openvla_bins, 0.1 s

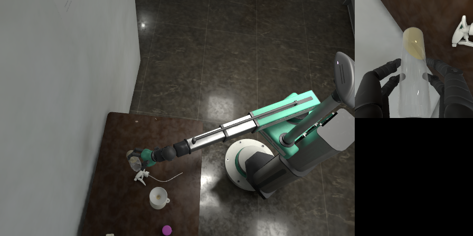R -241 235 1501, -81 23 54, 46 82 34, 45, tips 19 -31 146, 18 30 146, -18 26 146, -18 -27 146. Camera 1667, 6 -43 -90

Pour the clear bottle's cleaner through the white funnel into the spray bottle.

135 134 123 140 124 125 62 128 128 128 128 128 128 128 128 128 128 128 128
